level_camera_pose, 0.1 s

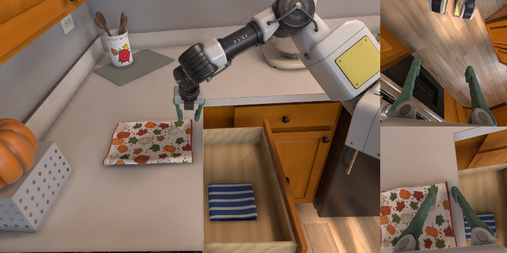R -55 591 836, -9 90 42, 99 10 0, 44. L 445 658 199, 0 100 0, 68 0 -73, 124. Camera 1561, -5 61 79, 100 8 0
R486648459491590542599510500044 L611665300500600500568500427124

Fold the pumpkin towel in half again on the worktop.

R486649459
